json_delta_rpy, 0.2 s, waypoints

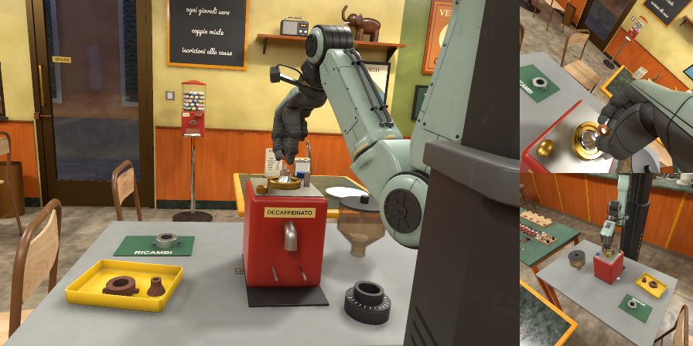R 470 246 295, 4 2 -100, 93 38 4, 19, tips 18 36 148, 31 74 150, 8 74 150, -13 51 69. Camera -325 216 418, 97 11 -21, 12 -99 5

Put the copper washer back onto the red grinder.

{"arm": {"position": {"x": 0.5, "y": 0.7, "z": -11.7}, "rotation": {"roll": -0.2, "pitch": -0.1, "yaw": -0.1}, "grip": 0.04, "thumb": {"thumb_x": 1.9, "thumb_y": 6.0, "thumb_z": -1.0}, "index": {"index_x": -0.8, "index_y": -2.5, "index_z": -0.7}, "middle": {"middle_x": -0.1, "middle_y": -2.1, "middle_z": -1.3}, "ring": {"ring_x": 0.0, "ring_y": -0.9, "ring_z": 0.8}}}
